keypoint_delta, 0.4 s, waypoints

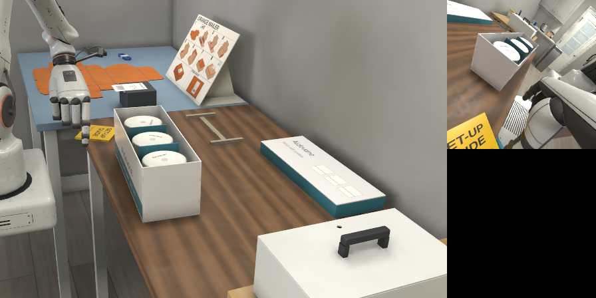R -394 599 1434, 0 100 0, 39 0 -92, 84, tips 21 -6 177, 22 138 178, 9 62 106, -14 57 93, -30 55 84. Base. Camera 655, 2 41 91, 100 -5 0

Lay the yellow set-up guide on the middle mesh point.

R487466602546500504453500497t500500500m500500500r500500500l500500500 B500500500
